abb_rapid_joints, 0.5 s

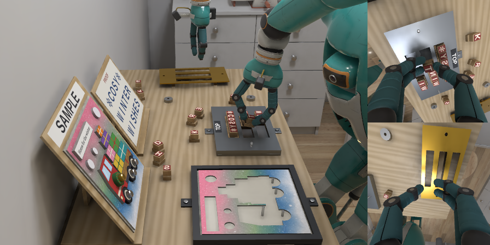R joints 130 83 -96 112 108 -83 144, 469 -253 954, 1 0 -100, -1 -100 0, 20, tips 0 -19 146, 12 18 147, -12 18 147. L joints 149 59 -118 127 -80 55 58, 422 96 910, 18 -4 -98, 84 -51 17, 15, tips 0 17 145, 12 -14 146, -12 -16 147. Torso joints 397. Base. Camera 759 965 1408, -17 -86 -49, -98 20 -1
T_ROB_R: MoveAbsJ [129.7,83.4,-95.9,112.4,108.3,-82.6,144.1], vmax, fine, tool0;
T_ROB_R: g_MoveTo 19.8;
T_ROB_R: Set_thumb [0.0,-19.0,145.8];
T_ROB_R: Set_index [11.5,18.0,146.6];
T_ROB_R: Set_middle [-11.5,18.0,146.5];
T_ROB_L: MoveAbsJ [149.3,59.1,-117.7,127.5,-80.5,54.6,58.2], vmax, fine, tool0;
T_ROB_L: g_MoveTo 14.9;
T_ROB_L: Set_thumb [0.0,16.9,145.5];
T_ROB_L: Set_index [11.5,-14.3,145.9];
T_ROB_L: Set_middle [-11.5,-15.9,146.7];
Set_torso [397.1];
Set_base [0.0,0.0,0.0];

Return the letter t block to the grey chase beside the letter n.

T_ROB_R: g_MoveTo 20.3;
T_ROB_R: Set_thumb [0.0,-19.8,146.1];
T_ROB_R: Set_index [11.5,18.5,147.3];
T_ROB_R: Set_middle [-11.5,17.8,146.5];
T_ROB_L: MoveAbsJ [147.7,55.9,-117.2,126.3,-82.1,53.4,59.8], vmax, fine, tool0;
T_ROB_L: g_MoveTo 0.0;
T_ROB_L: Set_thumb [0.0,13.0,144.3];
T_ROB_L: Set_index [11.5,-12.3,145.9];
T_ROB_L: Set_middle [-11.5,-11.8,145.6];
